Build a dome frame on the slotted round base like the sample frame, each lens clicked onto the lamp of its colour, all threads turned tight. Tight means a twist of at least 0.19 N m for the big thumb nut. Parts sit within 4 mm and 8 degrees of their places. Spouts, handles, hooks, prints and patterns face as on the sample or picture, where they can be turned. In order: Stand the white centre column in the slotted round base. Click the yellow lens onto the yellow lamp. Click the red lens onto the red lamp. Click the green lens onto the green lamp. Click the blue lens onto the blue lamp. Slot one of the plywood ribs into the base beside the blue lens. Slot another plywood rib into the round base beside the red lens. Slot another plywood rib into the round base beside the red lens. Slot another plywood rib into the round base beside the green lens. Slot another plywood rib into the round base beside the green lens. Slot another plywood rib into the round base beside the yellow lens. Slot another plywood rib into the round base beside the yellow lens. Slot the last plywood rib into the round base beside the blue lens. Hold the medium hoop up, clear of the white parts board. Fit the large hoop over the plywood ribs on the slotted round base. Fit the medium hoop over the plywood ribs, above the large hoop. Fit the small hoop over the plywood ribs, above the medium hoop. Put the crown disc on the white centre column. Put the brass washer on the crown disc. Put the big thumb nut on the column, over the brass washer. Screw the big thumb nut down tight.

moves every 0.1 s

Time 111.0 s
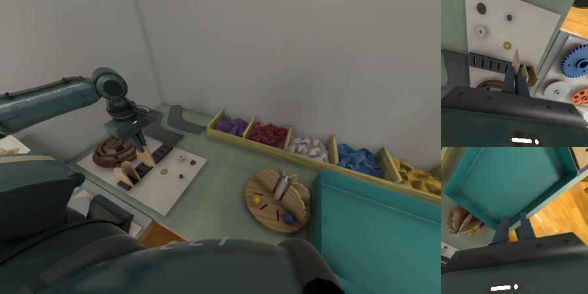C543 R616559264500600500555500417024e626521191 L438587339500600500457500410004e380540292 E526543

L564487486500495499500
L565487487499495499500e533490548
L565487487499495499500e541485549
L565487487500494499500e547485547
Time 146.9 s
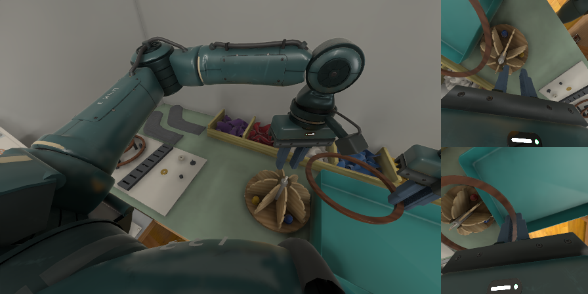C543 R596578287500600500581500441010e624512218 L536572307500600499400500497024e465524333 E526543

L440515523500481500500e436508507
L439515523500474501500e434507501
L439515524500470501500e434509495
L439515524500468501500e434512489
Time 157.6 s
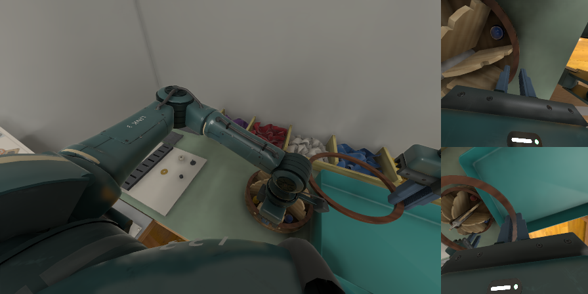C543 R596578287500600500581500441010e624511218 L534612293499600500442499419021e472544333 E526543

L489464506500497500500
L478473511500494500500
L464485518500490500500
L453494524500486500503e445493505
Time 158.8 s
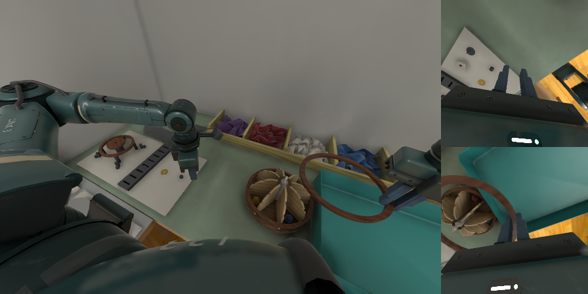C543 R591580288500600500577500436010e623511221 L475600324500600499515499401024e400538318 E526543

R464516505500519500500 L439499532500473501500
R462516505500522500500 L439499531500473501500
R461516504501523500500e485491530 L439500531500474500500
R461516504501524501500e482490530 L439500531500475500500
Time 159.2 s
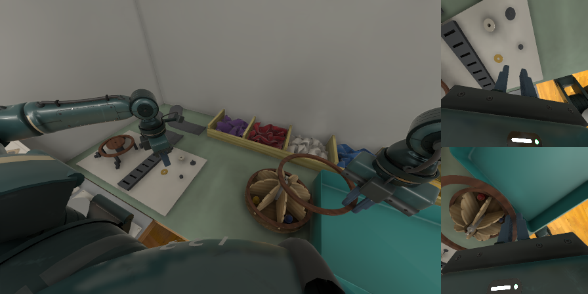C543 R574587290501600501553500415010e618507234 L449600338501600499553499415024e384540300 E526543

R461516505501523501500 L440499531500477501500
R462517505500522501500 L440499531500478501500
R466519505500518500500 L440500531500480500500
R472522504501513500500 L440500531500483500500
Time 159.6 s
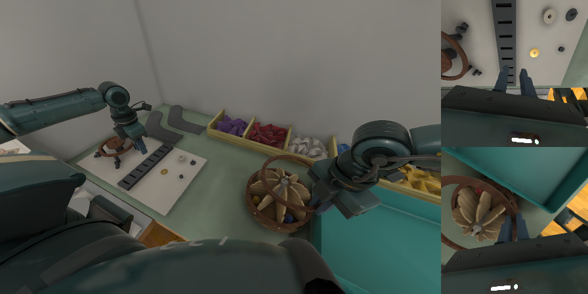C543 R558595292500600501525500403010e609505248 L423600352501600499577499437024e379541290 E526543

R483524502501507501500 L443500530500489501500
R493523501500503501500 L448501527501495501500
R499515501 L459508522
R500506500 L470518517500500500500
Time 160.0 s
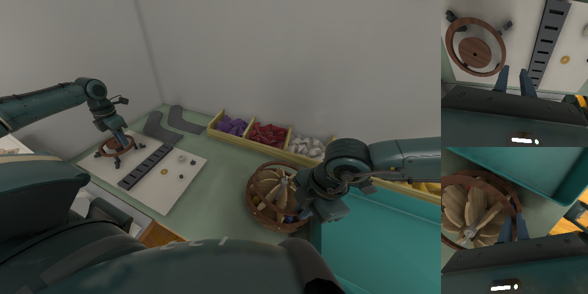C543 R553604293499600501518501402010e606509255 L401601363501600499584499446024e379540291 E526543

L483525511
L494526505
L499518502
hold
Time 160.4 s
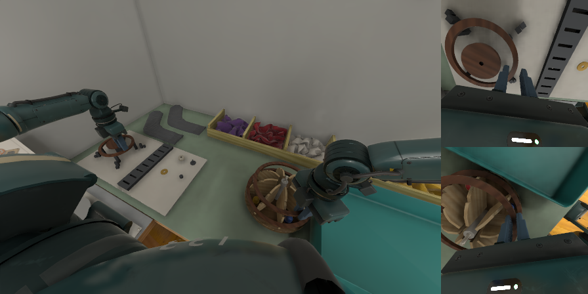C543 R553604292499600501518501402010e606509255 L397611366501600499584499446024e381541294 E526543

L501501500
hold
R500500500
R499502500
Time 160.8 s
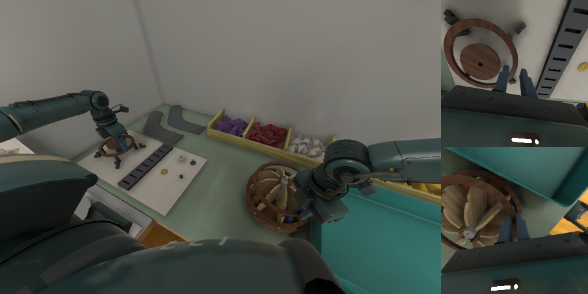C543 R553604292500600501518501402010e606509255 L397611366501600499584499445024e381541294 E526543

R498504500
R498506500
R499506500
R500506500
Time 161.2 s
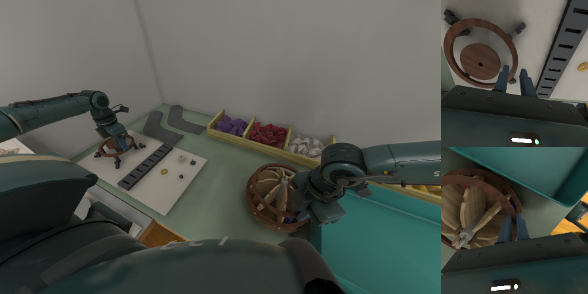C543 R553606292500600501518501402010e606510256 L397611366501600499584499445024e381541294 E526543

R500505500
R500506500
R500506500
R500505500
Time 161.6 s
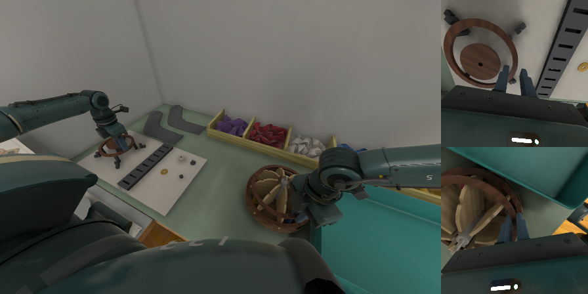C543 R553609292499600501518501402010e606512258 L397611366501600499584499446024e381541294 E526543

R500504500
hold
hold
R500501500500500500511 L500504501
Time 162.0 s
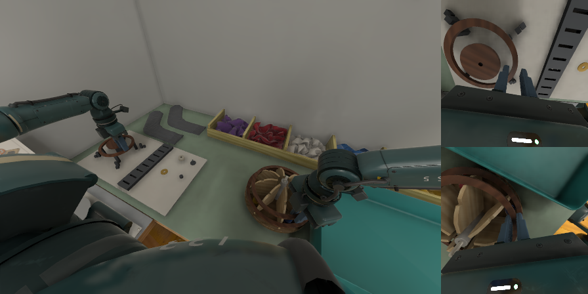C543 R553609292499600501518501402010e606512258 L397611366501600499584499446024e381541294 E526543

L501507501
L501509500
L500509500
R500500500 L499507500
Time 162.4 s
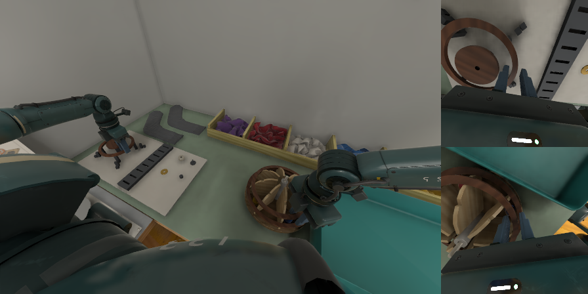C543 R553610292499600501518501402021e606512258 L397615366501600499584499446024e381541295 E526543

L500504500
L500502500
hold
hold
L500500500500500500476
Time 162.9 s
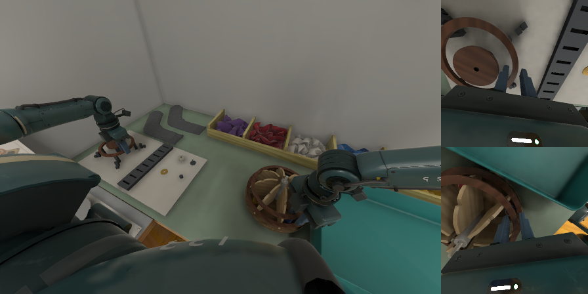C543 R553610292499600501518501402021e606512258 L397616366501600499584499446024e381541295 E526543

hold
hold
hold
hold
hold
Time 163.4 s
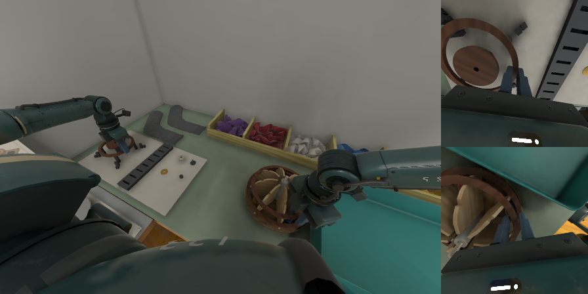C543 R553610292499600501518501402021e606512258 L397616366501600499584499446010e381541295 E526543

R500492500 L501492500
R501484500 L502483499
R504475498 L509476496501502500500
R509471494 L519475491500505500500
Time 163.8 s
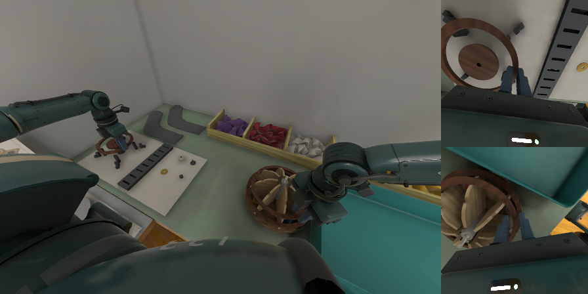C543 R553603292499600501518501402021e607509255 L399610365501600500583499445010e380541293 E526543

R521474489 L532480485500508501500
R532479484e521491461 L543488481500512501500
R542481478e529500449 L553492477500516500500
R549481475e533512440 L558492475500518499500
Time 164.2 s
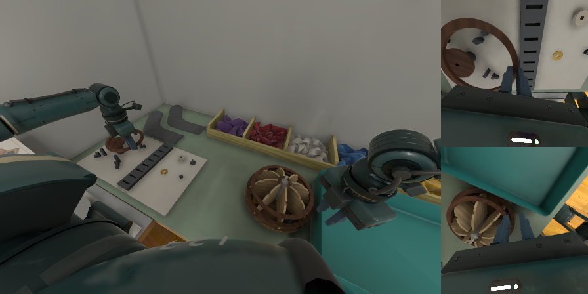C543 R566593286500600501518501402021e616506238 L416603357500600500573500431010e380540291 E526543

R552481474e533526435 L559491474500520500500
R553481473e525528434 L560492474499522500500
R553481473 L559492474499523500500
R552481474e510530442 L559492474500523499500
